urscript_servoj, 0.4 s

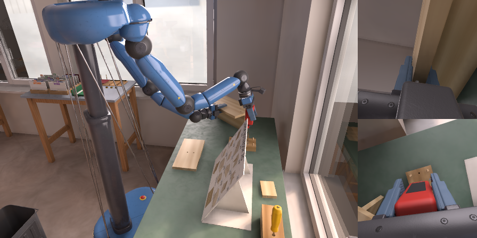R joints 8 26 87 -12 -97 -145, 626 -344 999, 24 -25 -94, -73 -69 0, 46. L joints -40 24 39 -114 -50 36, 648 -52 933, 100 8 -1, -1 -1 -100, 19. Torso joints 765. Base. Camera -265 -1304 1648, 38 81 -46, 89 -45 -6
servoj([0.1480, 0.4503, 1.5262, -0.2116, -1.6923, -2.5285]) # right
rq_move(130) # right
servoj([-0.6921, 0.4186, 0.6841, -1.9930, -0.8720, 0.6254]) # left
rq_move(202) # left
set_torso([0.765])
set_base([0.000, 0.000, 0.0000])

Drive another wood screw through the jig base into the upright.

servoj([0.1496, 0.4482, 1.5031, -0.2114, -1.6758, -2.5268]) # right
rq_move(157) # right
servoj([-0.6916, 0.4239, 0.6738, -1.9999, -0.8728, 0.6489]) # left
rq_move(255) # left
set_base([0.000, 0.000, 0.0001])
